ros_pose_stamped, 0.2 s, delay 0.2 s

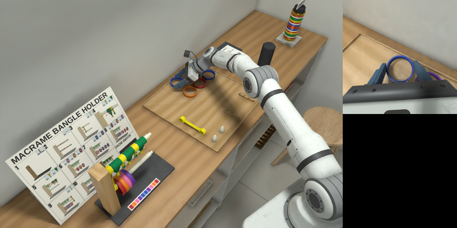R 873 -59 39, 43 56 -71, 79 -62 -1, 68. Base. Camera 15 547 1015, 54 -36 -76, -56 -83 0
pose: {position: {x: 0.8727, y: -0.0593, z: 0.0389}, orientation: {x: -0.831, y: -0.404, z: -0.342, w: 0.170}}
gripper: {position: 0.0677}
base: {forward: 0.0000, left: 0.0000, turn_left: 0.000}

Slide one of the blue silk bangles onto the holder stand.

pose: {position: {x: 0.8726, y: -0.0593, z: 0.0567}, orientation: {x: -0.831, y: -0.405, z: -0.342, w: 0.169}}
gripper: {position: 0.0581}
